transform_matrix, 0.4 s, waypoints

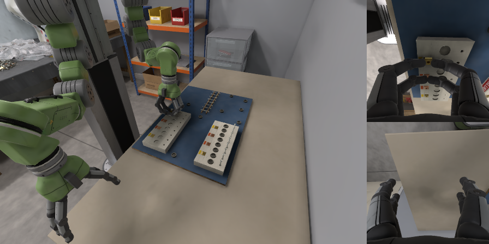R 403 -502 91, 18 0 -98, 0 100 0, 126, tips 18 -74 147, 18 74 147, -18 74 147, -18 -74 147. L 372 -55 46, 1 -17 -99, 100 1 1, 8, tips 18 12 130, 18 -12 130, -18 -7 128, -18 7 128. Base. Camera 708 -557 516, -35 67 -66, 90 44 -3
right matrix: -0.984 0.003 0.176 0.403 0.002 1.000 -0.004 -0.502 -0.176 -0.003 -0.984 0.091; gripper: 0.126; thumb: 0.018 -0.074 0.147; index: 0.018 0.074 0.147; middle: -0.018 0.074 0.147; ring: -0.018 -0.074 0.147
left matrix: -0.007 1.000 0.010 0.372 0.986 0.009 -0.168 -0.055 -0.168 0.008 -0.986 0.046; gripper: 0.008; thumb: 0.018 0.012 0.130; index: 0.018 -0.012 0.130; middle: -0.018 -0.007 0.128; ring: -0.018 0.007 0.128
base: 0.000 0.000 0.000

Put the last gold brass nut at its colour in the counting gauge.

left matrix: -0.008 1.000 0.003 0.369 0.984 0.009 -0.175 -0.058 -0.175 0.002 -0.985 0.045; gripper: 0.000; thumb: 0.018 0.009 0.128; index: 0.018 -0.007 0.127; ring: -0.018 0.006 0.128
